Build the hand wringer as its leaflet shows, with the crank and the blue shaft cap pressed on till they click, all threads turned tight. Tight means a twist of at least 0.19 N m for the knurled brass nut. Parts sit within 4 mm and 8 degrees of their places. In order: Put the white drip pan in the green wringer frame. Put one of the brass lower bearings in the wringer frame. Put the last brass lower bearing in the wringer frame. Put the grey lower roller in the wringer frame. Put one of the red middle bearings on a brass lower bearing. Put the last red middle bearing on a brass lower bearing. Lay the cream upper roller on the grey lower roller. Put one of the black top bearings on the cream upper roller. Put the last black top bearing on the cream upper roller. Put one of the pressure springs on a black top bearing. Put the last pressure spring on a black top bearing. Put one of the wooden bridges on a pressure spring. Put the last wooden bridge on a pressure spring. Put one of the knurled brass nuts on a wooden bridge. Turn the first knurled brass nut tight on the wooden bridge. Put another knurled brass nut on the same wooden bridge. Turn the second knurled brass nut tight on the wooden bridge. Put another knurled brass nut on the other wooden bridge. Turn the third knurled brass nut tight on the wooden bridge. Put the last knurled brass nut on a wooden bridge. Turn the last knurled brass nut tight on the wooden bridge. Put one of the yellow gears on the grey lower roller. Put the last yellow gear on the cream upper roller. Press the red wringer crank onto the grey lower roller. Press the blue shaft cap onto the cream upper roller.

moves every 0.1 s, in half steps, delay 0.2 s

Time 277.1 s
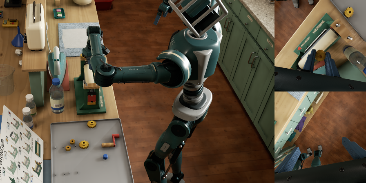C541 R564777740477597513549500587110e643741762 L473799643501600500428501430024e492752567

L483500617501446503500e495496619
L484506607500448500500
L488514591502454501500
L491518563502464501500
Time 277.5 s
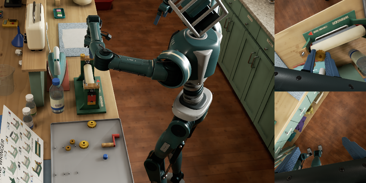C541 R564778740477597513549500587110e643741762 L470799668500600500461500408024e489749592

L493518533502476501500
L494512511
L497504501
hold
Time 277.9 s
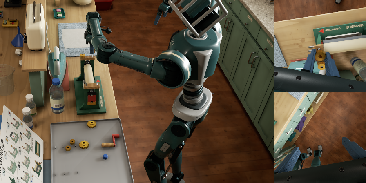C541 R564777740477597513549500587110e643741762 L468803680500600500484500401024e491751607

hold
L497500501499498502500
L495504502
L497506503499498502500
L497508501
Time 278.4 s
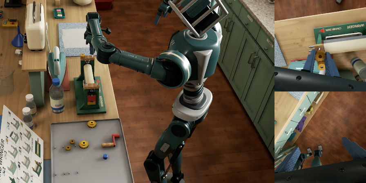C541 R564777740477597513549500587110e643741762 L468803680500600500484500401024e491751608

L498510499
L498512499
L500512500
L500512500
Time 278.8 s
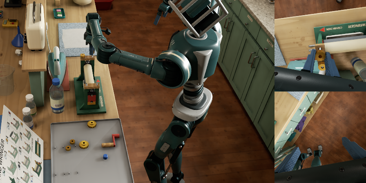C541 R564777740477597513549500587110e643741762 L467805680499600500485500401024e491752608

L500510500
L500510500
L500514500
L498500499
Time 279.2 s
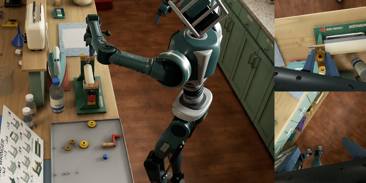C541 R564777740477597513549500587110e643741762 L467807680499600500485500401024e491753608

hold
hold
hold
hold
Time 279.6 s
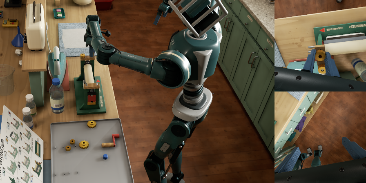C541 R564777740477597513549500587110e643741762 L467807680499600500485500401024e491753608

hold
L500500500500506500500
L500502500500538500500
L500506500498572499500
L500508500498590499500
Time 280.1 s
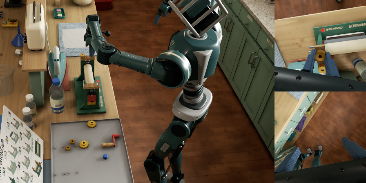C541 R564777740477597513549500587110e643741762 L467807680499600500480500402024e491753608

L500508500500594500500
L500506500500594500500
L498506499500594500500
L498506499500594500500
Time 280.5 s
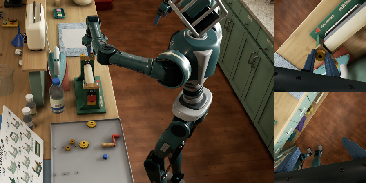C541 R564777740477597513549500587110e643741762 L467809680500600500424499435024e491754608

L498506499500592500500
L498508499500592500500
L498508499500594500500
L498508499499594502500
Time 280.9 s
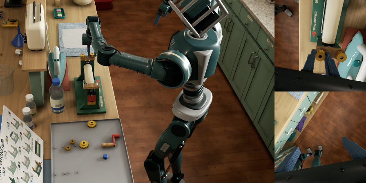C541 R564777740477597513549500587110e643741762 L467809680499600500400499499024e491754608

L498508499499594502500
L498510499498594499500
L498508499498594499500
L498508499498594499500
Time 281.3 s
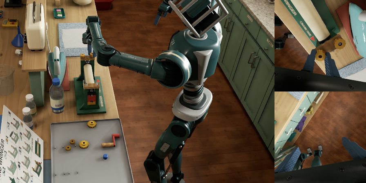C541 R564777740477597513549500587110e643741762 L467809680499600500423499564024e491755608

L498508499498594499500
L498508499497594501500
L498508499497592501500
L498508499498594499500
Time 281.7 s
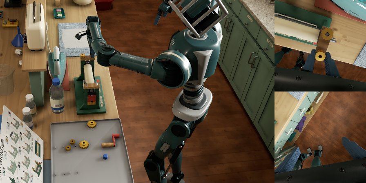C541 R564777740477597513549500587110e643741762 L467809680499600500483500599024e491755608

L498508499498594499500
L498508499498594499500
L498508499498592499500
L498508499497586501500
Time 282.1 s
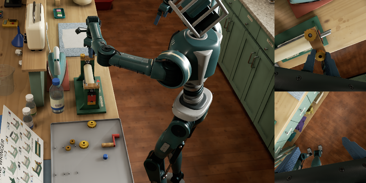C541 R564777740477597513549500587110e643741762 L467809680499600500550500586024e491755608

L498508499497554501500
L498508499498520499500
hold
hold
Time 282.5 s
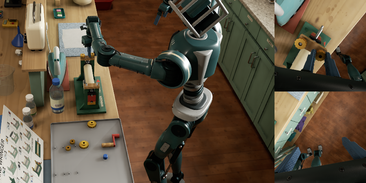C541 R564777740477597513549500587110e643741762 L467809680499600500586501552024e491756608

L498502499500500500500
hold
hold
hold
L500500500500500500500
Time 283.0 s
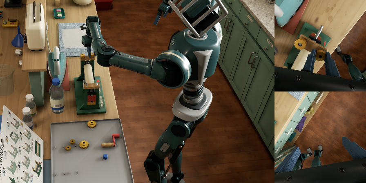C541 R564777740477597513549500587110e643741762 L467809680499600500586500550024e491756608

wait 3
L500502500500490500510
L498504499500450500507
L498506499500406500500
L500504500500386500500
L500502500500384500500
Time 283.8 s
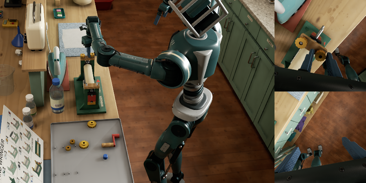C541 R564777740477597513549500587110e643741762 L467810680499600500577500563031e491756608

L500500500500382500500
L500498500502382501500
L500498500502382501500
L500498500502382501500
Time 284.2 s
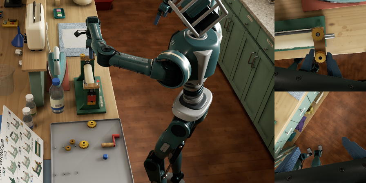C541 R564777740477597513549500587110e643741762 L467810680499600500502500600031e491756608

L500500500500382500500
L500500500500382500500
L500500500500382500500
L500500500502382501500
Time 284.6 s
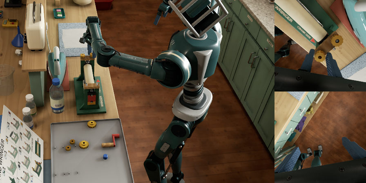C541 R564777740477597513549500587110e643741762 L467810680499600500424499565031e491756608

L500500500502382501500
L500500500502382501500
L500500500500382500500
L500500500500382500500
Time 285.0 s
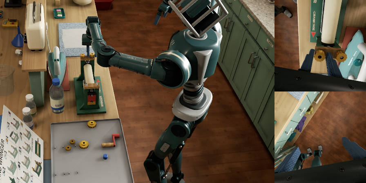C541 R564777740477597513549500587110e643741762 L467810680499600500401499483031e491756608

L500500500500382500500
L500500500502382501500
L500500500502382501500e499490502
L500500500500382500500
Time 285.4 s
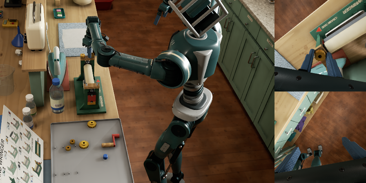C541 R564777740477597513549500587110e643741762 L467810680499600500450499413031e491756608

L500498500500382500500
L500500500502382501500
L500500500502382501500
L500500500500382500500
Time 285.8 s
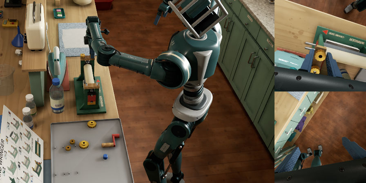C541 R564777740477597513549500587110e643742762 L467810680499600500536500407031e491755608

L500500500501382498500
L500500500502398501487
L500500500500480500500
L500500500500568500500
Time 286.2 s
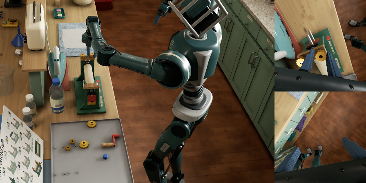C541 R564777740477597513549500587110e643742762 L467809680499600500595501468031e491755608

L498500499500610500500
L498500499498618499500
L498500499498620499500
L498500499500620500490
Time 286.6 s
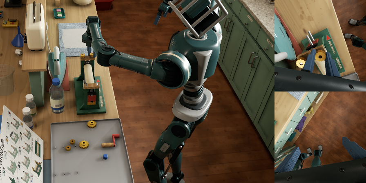C541 R564777740477597513549500587110e643742762 L467810680499600500583501445024e491755608

L498500499500618500500
L498500499498618499500
L498500499497618501500
L498500499499618502500
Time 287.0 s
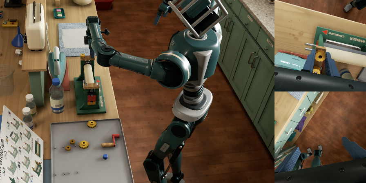C541 R564777740477597513549500587110e643742762 L467810680499600500510500400024e491756608

L498500499498618499500
L498500499497618501500
L498500499499618502500
L498500499499618502500
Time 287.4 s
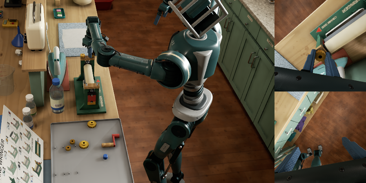C541 R564777740477597513549500587110e643742762 L467810680500600500429500429024e491756608

L496500499499618502500
L496500499499618502500
L496500499499618502500
L496500499499616502500
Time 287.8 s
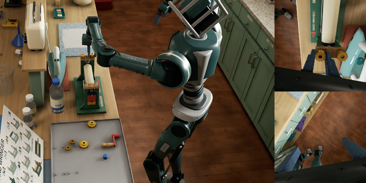C541 R564777740477597513549500587110e643742762 L467810680500600500400500510024e491756608

L496500499499618502500
L496500499499618502500
L496500499499618502500
L496500499499618502500
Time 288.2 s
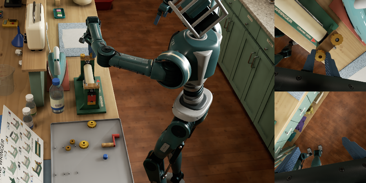C541 R564777740477597513549500587110e643742762 L467810680500600500444500583024e491757608

L496500499499618502500
L496500499499616502500
L496500499499618502500
L496500499499602502510
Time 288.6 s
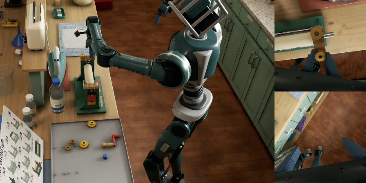C541 R564777740477597513549500587110e643742762 L468810680500600500528500596024e491757608

L496500501499520502507
L499500502500432500500
L502500501500390500500e501494498
L502500501500382500500
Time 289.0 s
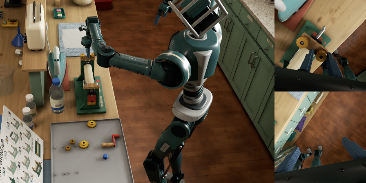C541 R564777740477597513549500587110e643742762 L467810680499600500576501565031e491757608

L500500500500382500500
L500502500502382501500
L500500500502382501500
L500500500500382500500
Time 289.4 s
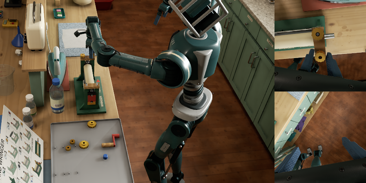C541 R564777740477597513549500587110e643741762 L467810680499600500502500600031e491756609

L500500500500382500500
L500500500502382501500
L500500500502382501500
L500500500500382500500
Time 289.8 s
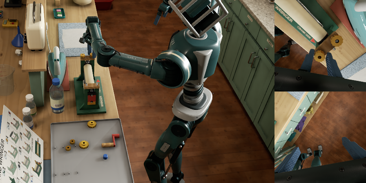C541 R564777740477597513549500587110e643741762 L467810680499600500424500565031e491756609

L500500500500382500500
L500500500500384500500
L500500500502382501500
Re498500499 L500500500502382501500e501494498
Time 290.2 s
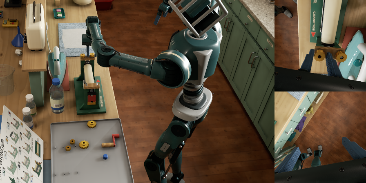C541 R564777740477597513549500587110e643741762 L467810680499600500401499483031e491756608

L500500500500382500500
L500500500500382500500
L500500500502382501500
L500500500502382501500
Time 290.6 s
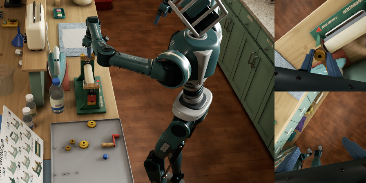C541 R564777740477597513549500587110e643741762 L467810680499600500450499413031e491756608

L500500500500382500500
L500500500500382500500
L500500500500382500500
L500500500502382501500
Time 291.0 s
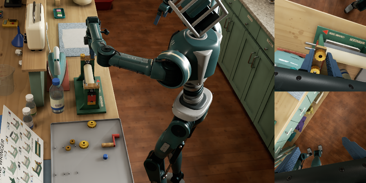C541 R564777740477597513549500587110e643741762 L467810680499600500535500406031e491756608

L502500501502382501500
L500500500500390500500
L500500500500432500500
L500500500500474500500
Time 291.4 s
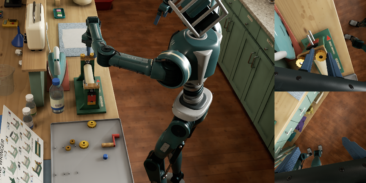C541 R564777740477597513549500587110e643741762 L467810680499600500595501468031e491756608

hold
hold
L500500500500550500487
L500500500500600500500
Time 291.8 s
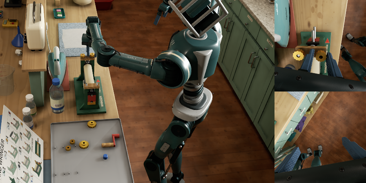C541 R564777740477597513549500587110e643741762 L467810680499600500600501499031e491756608

L500500500500618500500
L496500499498618499500
L496500499498618499500
L496500499500618500491
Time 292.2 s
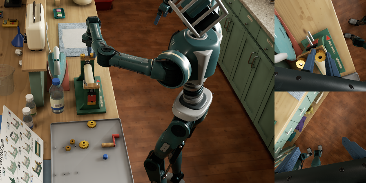C541 R564777740477597513549500587110e643741762 L467810680499600500583501444024e491756608

L496500499500618500500
L496500499499618502500
L496500499499618502500
L496500499498618499500
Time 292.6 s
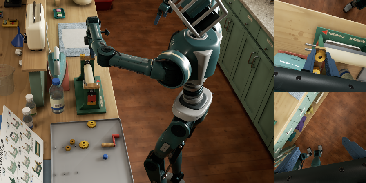C541 R564777740477597513549500587110e643741762 L468810680499600500510500400024e491756608

L496500499498618499500
L496500501499618502500
L496500501499618502500
L496500501499618502500
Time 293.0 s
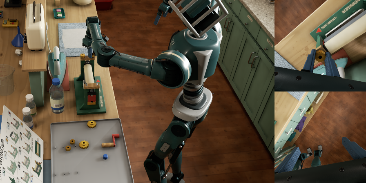C541 R564777740477597513549500587110e643741762 L467810680500600500429500429024e491757608

L496500501499618502500
L496500501499618502500
L497500501499618502500
L498500499499616502500
